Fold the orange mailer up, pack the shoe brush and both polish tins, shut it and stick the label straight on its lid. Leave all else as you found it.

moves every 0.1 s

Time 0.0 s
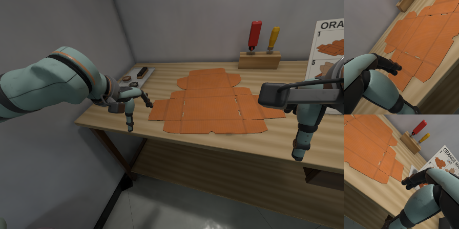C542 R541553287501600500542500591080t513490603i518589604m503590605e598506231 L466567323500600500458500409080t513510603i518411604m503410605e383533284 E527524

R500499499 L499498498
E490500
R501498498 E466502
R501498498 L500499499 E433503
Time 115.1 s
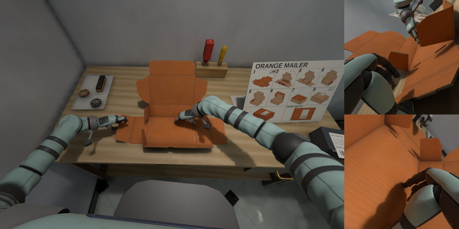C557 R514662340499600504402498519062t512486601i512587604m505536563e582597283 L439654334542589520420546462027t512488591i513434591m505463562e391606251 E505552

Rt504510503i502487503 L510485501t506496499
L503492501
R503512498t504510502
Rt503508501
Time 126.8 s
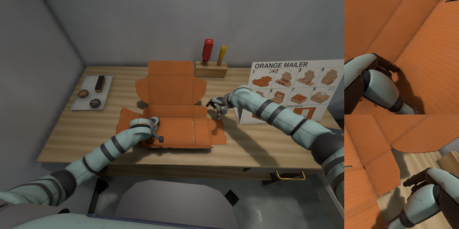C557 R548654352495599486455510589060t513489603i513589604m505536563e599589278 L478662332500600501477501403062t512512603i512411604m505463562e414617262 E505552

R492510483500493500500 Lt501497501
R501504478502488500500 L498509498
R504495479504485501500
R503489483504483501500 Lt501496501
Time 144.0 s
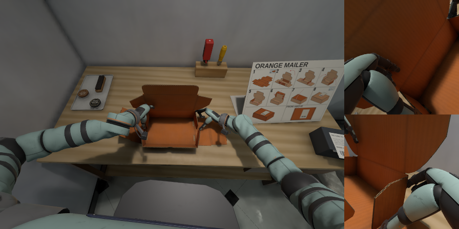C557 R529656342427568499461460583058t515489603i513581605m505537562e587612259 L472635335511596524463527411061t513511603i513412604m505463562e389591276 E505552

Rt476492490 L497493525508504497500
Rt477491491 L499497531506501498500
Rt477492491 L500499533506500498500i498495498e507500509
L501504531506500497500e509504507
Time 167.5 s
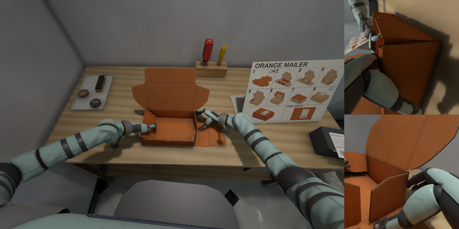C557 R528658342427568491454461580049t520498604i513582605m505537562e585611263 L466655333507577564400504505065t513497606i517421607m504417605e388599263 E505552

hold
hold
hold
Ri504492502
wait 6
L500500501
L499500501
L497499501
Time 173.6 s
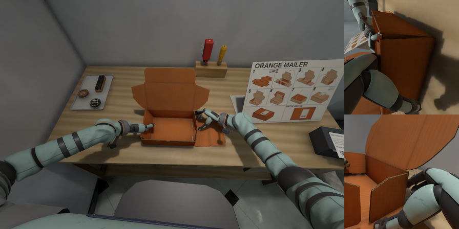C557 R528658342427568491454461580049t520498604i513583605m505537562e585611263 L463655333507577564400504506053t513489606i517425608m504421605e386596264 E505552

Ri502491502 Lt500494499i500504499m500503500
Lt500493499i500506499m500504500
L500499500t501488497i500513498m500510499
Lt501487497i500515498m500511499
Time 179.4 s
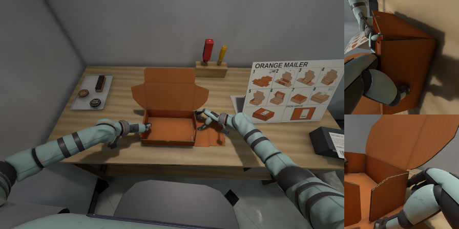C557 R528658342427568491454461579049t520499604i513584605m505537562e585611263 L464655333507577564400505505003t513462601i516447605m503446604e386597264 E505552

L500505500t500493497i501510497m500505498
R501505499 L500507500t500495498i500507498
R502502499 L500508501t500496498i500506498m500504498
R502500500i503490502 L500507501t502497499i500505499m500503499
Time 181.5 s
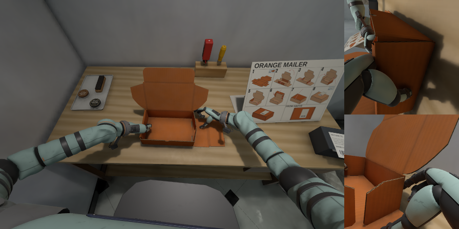C557 R528655342427568493453458577051t511495604i514581605m505537562e586611263 L464657333507579561400505505006t512467603i517449604m504448605e386597265 E505552

R499500501i499498501
hold
Ri500498500
Rt500499500i500498500
Ri500499500
L497513501
L497514501
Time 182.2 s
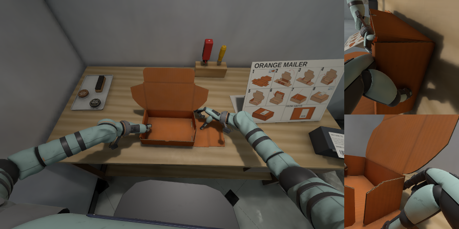C557 R528655342427568493453458577056t513490603i513580606m505537562e585611263 L464657333506579561400505504006t512467603i517450604m504449605e386597265 E505552

Lt502494498i500505499
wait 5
Ri500498500
Lm500502499
Lt502494499i500504499
Lt502495499
hold
hold
Ri500498501 Li500503499
Rt499499500
Lt502496499
Lm500501500
Rt500501500 Lt502497499i500502499
Ri500499500
hold
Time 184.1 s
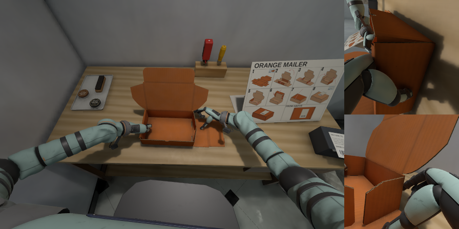C557 R528655342427568493453458577055t513490603i513579606m505537562e585611263 L464657333506579561400505504006t512468604i518450604m504449605e386597265 E505552

Ri501500500
Ri501501500
Li500502500
hold
hold
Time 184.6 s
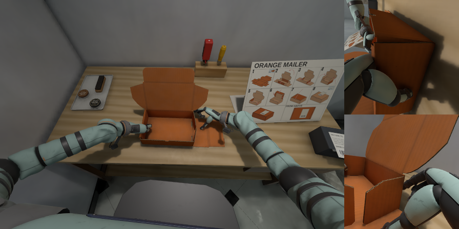C557 R528655342427568493453458577056t513490603i514581606m505537562e585611263 L464657333506579561400505504006t512468604i518450605m504449605e386597265 E505552

Ri500501500
Rt499499500
Ri499505499
Rt499499499i499507498
Ri499506498
Ri500503499
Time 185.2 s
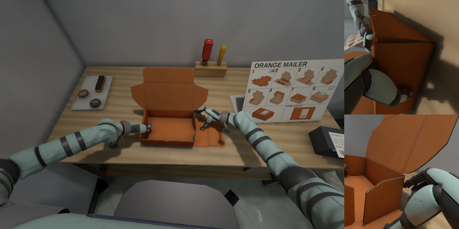C557 R528655342427568493453458577060t513489603i513586605m505537562e585611263 L464657333506579561400505504006t512468604i518450605m504449605e386597265 E505552

Rt500501500i500503499
Rt500502500
Rt500503501
Rt500503501
Rt500503501
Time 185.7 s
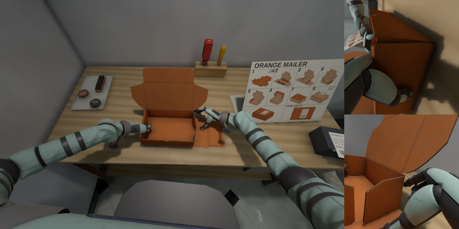C557 R528655342427568493453458577058t513492603i513589604m505537562e585611263 L464657333506579561400505504006t512468604i518450605m504449605e386597265 E505552

Rt500504501
hold
Rt499503500
Rt499501500
Rt499499499
Rt499499500
hold
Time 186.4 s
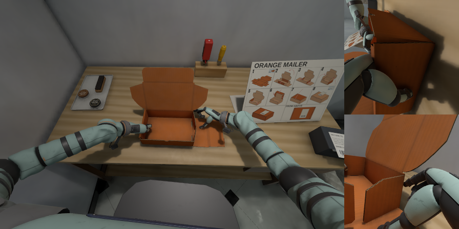C557 R528655342427568493453458577055t514495604i513589604m505537562e585611263 L464658333506579561400504504007t512469604i518450605m504449605e386597265 E505552

hold
hold
hold
Rt499499499
hold
hold
Rt499500500
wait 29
Rt500499500
hold
hold
hold
hold
Rt499499499
hold
hold
hold
hold
hold
hold
hold
hold
hold
L496514501
Lt501495499i500504499
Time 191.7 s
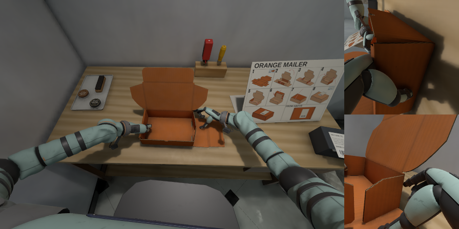C557 R528655342427568493453458577055t513495603i513589604m505537562e585611263 L463658333506579561400505504006t512469604i518450605m504449605e386597265 E505552

L496515501t501494498m500502499
hold
Rt501500500
Rt501500500
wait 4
L497516502
hold
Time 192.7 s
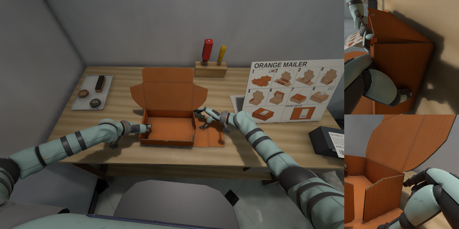C557 R528655343427568493453458577055t514495603i513589604m505537562e585611264 L464658333506580560400505504006t511469603i518451605m503450604e386597266 E505552

Rt499500500 L496516501
hold
hold
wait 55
R520496498t499500502i500497501
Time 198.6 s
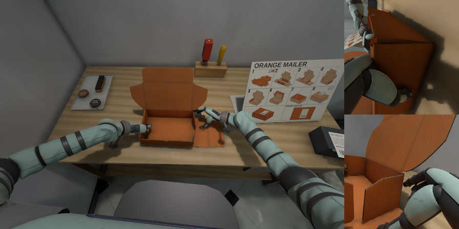C557 R528655343427568493453458577055t514495603i513589604m505537562e585611264 L463658333506580560400504504006t511469603i518451605m503449604e386597266 E505552

R538493495500500499500t499505499i500492501 L497515502
R529491490501501493500t499512492i500489496 L497514502
R512488487502502486500t499513486i500488490
R502486483503502483500t499510488i500489487
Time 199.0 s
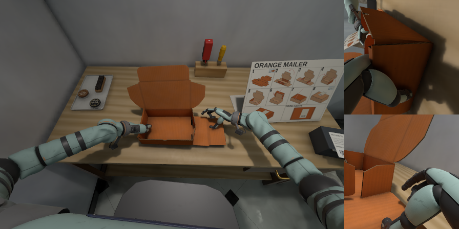C557 R540651338435576496450462578036t514507597i513575601m505537562e597608256 L463658333506579560400504504006t511469604i518451605m504450604e386597265 E505552

R498485480503502482500t499503494i501490491 L498511501
R497485477503502482500t499502498i500497496
R497485475504501483500t500502499i500497499 L499509501
R494486470505501485500 L499508500
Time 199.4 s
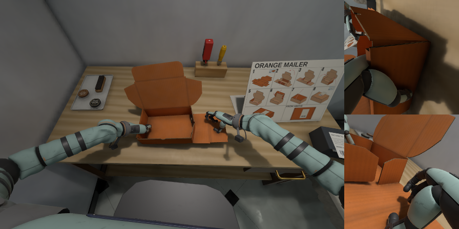C557 R541645328458591502443472577028t513511591i513567592m505537562e613598251 L463659333506579561400504505006t512469604i518450605m504450604e387597265 E505552

R489487465507502487500
R481488461508502491500
R473489459509502493500 L499507500
R465492461510501494500
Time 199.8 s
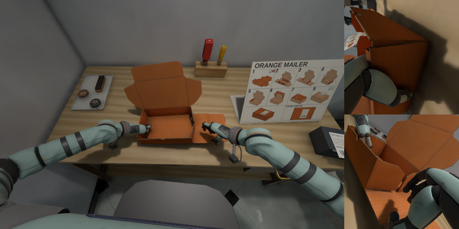C557 R534640311472595515442471576026t513513591i513566592m505537562e612603236 L463659333506579561400504505006t512469604i518450605m504450604e386597265 E505552

R460495466511501495500
R457503476510502498500 L499506500
R454511485508501501500
R454521490507500503500
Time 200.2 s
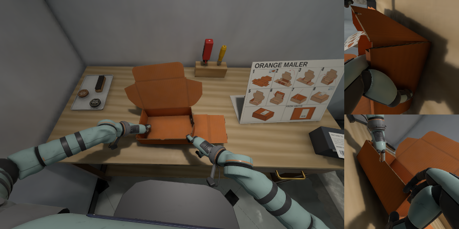C557 R515641300476593529442462572026t513513591i513565592m505537562e594617223 L463659333506578562400504505006t512469604i518450605m504450604e386597265 E505552

R456527494506500504500 L500505500
R457529497506500505500
R456528499506500505500
R454522503 L501504500
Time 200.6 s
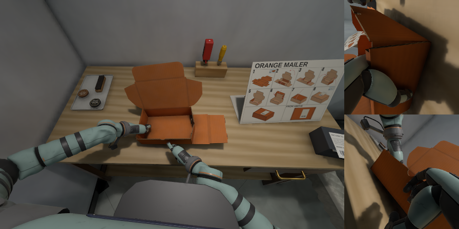C557 R496653299470588538445452568026t513513591i513565592m505537562e575624216 L463658333506578562400504505006t512469604i518450605m504450604e387597265 E505552

R456515509501499501500
R473507514 L500504500
R492502515500500500500
R501500511
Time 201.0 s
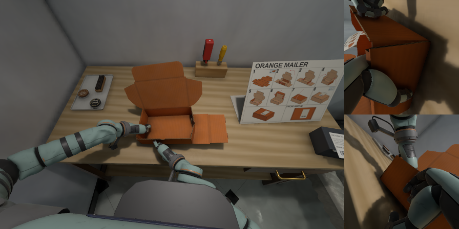C557 R484657304469587539445451568026t513513591i513565592m505537562e563626221 L463658333506578562400504505006t512469603i518450605m504450604e387597264 E505552

R502500507
R502500506
R502500506i499503500
R501500505
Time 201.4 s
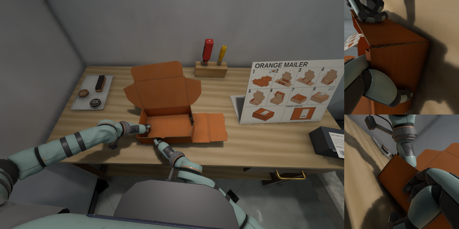C557 R484657306469587539445450567025t513513591i514563591m505537562e563626223 L463658333506578562400504505007t512470604i518451605m504450604e387597265 E505552

hold
Ri499504500
Ri498505500
R502501503499500501500 Lt501492498m500501500
R502503503499500503500i498506501 L503504499503501502500t501491498i499504499
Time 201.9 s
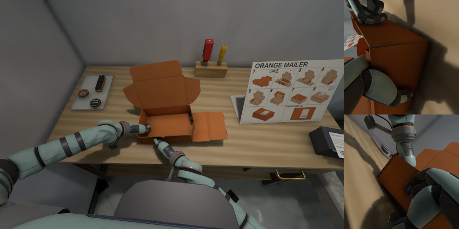C557 R484657306468586539445450567025t513513591i514564591m505537562e564626224 L463658333506578562400504505007t512470604i518451605m504451604e387597265 E505552

R503504502499501505500 L503504499503501505500
R504505502500501506500 L503504499503500506500
R503506502500500506500 L503505499503500506500
R503506502499500506500 L503505499503500506500
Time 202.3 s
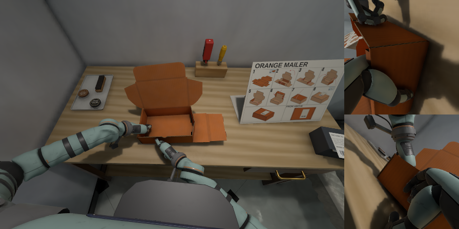C557 R484659306461583540450445566026t513513591i513566591m505537562e565626223 L463659333500578562400495505006t512470604i517451605m504451604e389599264 E505552

R503506502499501507500 L503505499503500506500
R503508502500501507500 L503505499503500506500t502491497i500504498
R503510502500500506500 L503505499503500506500
R502511503
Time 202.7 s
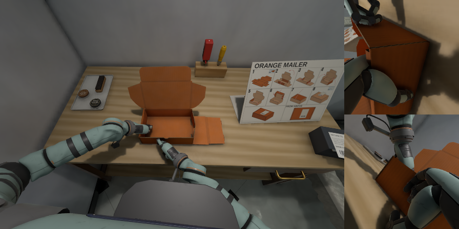C557 R485659306454580539455442567024t513515590i513567592m505537562e567626224 L464659334492578563401486505006t512471604i517452605m504451604e391602265 E505552

L501505500503501501500
R500510504502501502500t501496500 Li500503499
Rt501495500i499502500
Rt500494501
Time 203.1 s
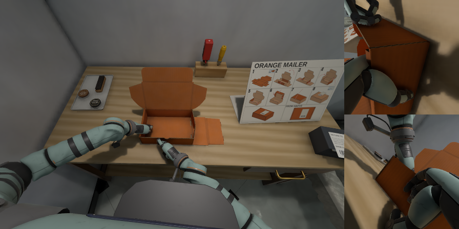C557 R485659306454580538455442568023t513516590i513567592m505537562e567626224 L464659334491577563401485505006t512471604i517452604m504451604e391602265 E505552

Rt500493501i499501500
Rt499493501 L500507500
Rt499492500 L500509500e504508490
Rt499492500 L500511500e505508490
Rt499492500 L500513500e504507492
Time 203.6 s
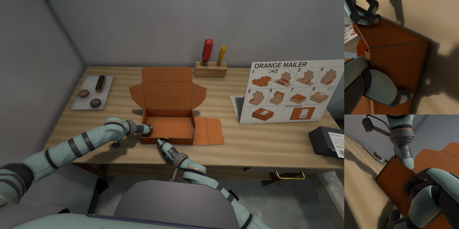C557 R484659307454580539455441568024t513515591i513566591m505537562e566626225 L464659334492578562401485505007t512471604i517452604m504451604e392603265 E505552

Rt501492500i499501500 Le503507492
Rt499492499
Rt500491499 L499512500
hold
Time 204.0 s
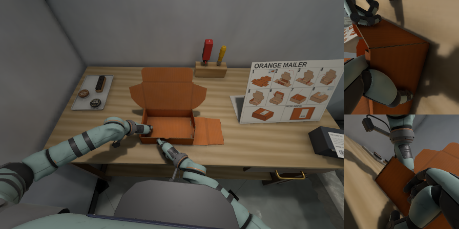C557 R484659307454580539456441568024t513514591i513566591m505537562e566626225 L464659334491579561401485505007t511471604i517452604m504451604e392603265 E505552

hold
L499513501
Rt501491498 L499514501
Rt502490498
hold
Rt502490497
hold
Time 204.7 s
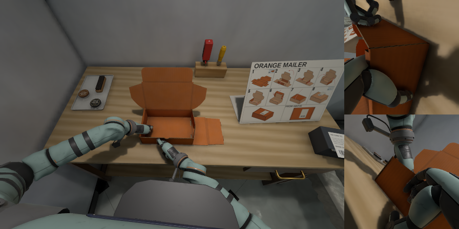C557 R484659307454580539455441567024t513514591i513565591m505537562e566626225 L464659334491579561401485506007t511471604i517452604m504451604e392603266 E505552

R502508502t502485498i498506501 Lt503488497i500504499m500501500
R504493497500501499500t504478502i498514507 Lt503486495i500505498
R507476492498501496500t502471507i498522512 L499513501m500501499
R509463495496502492500t500480509i501520509 L499512501t503486495
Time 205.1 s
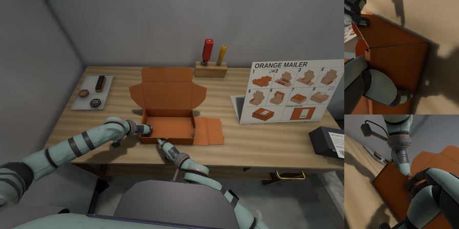C557 R487652304458583537453445569055t516491597i512581603m505537562e568625222 L464659333491579561401485506006t511471604i517452604m504452604e392603265 E505552

R511462500493503487500t497492508
R513466503492504485500t498501505i501510498 L500511501
R514470504491504485500t498505502i500501499e494501516
R517475510490507488500t499503501e498500528 L499510500
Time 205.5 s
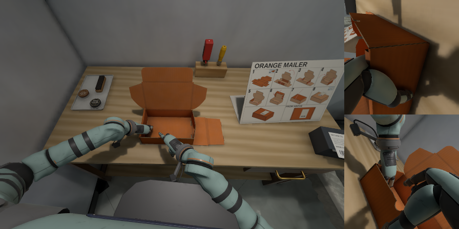C557 R493639304479594528448465578061t513489603i513589604m505537562e566626224 L464659333491579561401485505006t511471604i517452604m504452603e392603264 E505552

R521481519489510491500e497499534
R522485530488512492500i500501499e497496544 L500509501
R522489540488513493500e500491554
R520496544489513494500e505486556 L499508500
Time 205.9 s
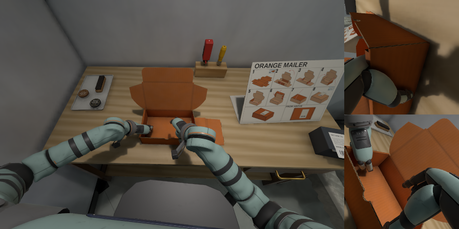C557 R503634318493599514461484591059t513489603i513585605m505537562e566624243 L464659333491579561401485505006t512471604i517452604m504452603e392603264 E505552

R518506544489512495500e510483553 L499508500
R514518536490511496500e511483543
R510529526492509497500e507487526 L499507500
R505540514496505498500e504495509 L499506500
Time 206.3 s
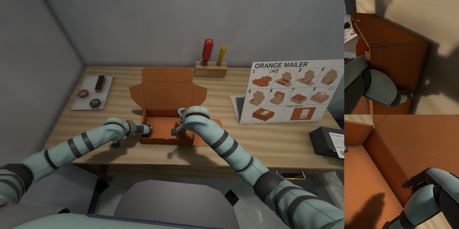C557 R509644331500600501475499597059t513489603i513585605m505537562e569617260 L464659333491578561401485505005t512470604i517452604m504452603e392603263 E505552

R501545505e504500498
R500539500e503502495
R500529499e502502496 L500505500
R500521498e501501497
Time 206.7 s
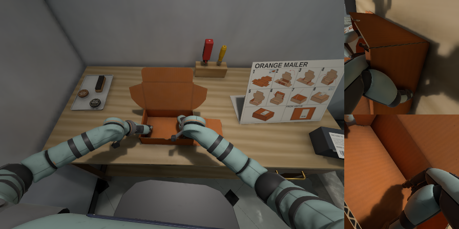C557 R509659332500600501475500597059t513489603i513585605m505537562e570617260 L464659333491578562401485505005t512470604i517452604m504452603e392603263 E505552

R500515499 L499504500
R500508499i500504499
Ri500505498
R500506499
Ri500505498
